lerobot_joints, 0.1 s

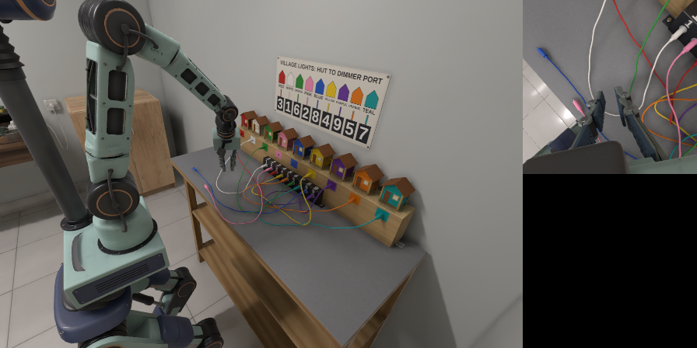R joints 3 10 17 125 22 35 -69, 429 168 101, 15 31 -94, 91 -42 0, 21. Torso joints 280. Base. Camera 51 -600 598, 49 69 -53, 82 -57 2
{"j1.pos": 2.7, "j2.pos": 9.9, "j3.pos": 16.8, "j4.pos": 124.8, "j5.pos": 22.1, "j6.pos": 34.9, "j7.pos": -68.5, "grip.pos": 15, "t1.pos": 280.5, "forward.pos": 0.0, "left.pos": 0.0, "turn_left.pos": 0.0}

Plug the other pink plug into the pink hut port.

{"j1.pos": 3.5, "j2.pos": 10.0, "j3.pos": 18.9, "j4.pos": 126.8, "j5.pos": 23.3, "j6.pos": 35.9, "j7.pos": -76.8, "grip.pos": 15, "t1.pos": 280.5, "forward.pos": -0.1, "left.pos": 0.0, "turn_left.pos": 0.0}
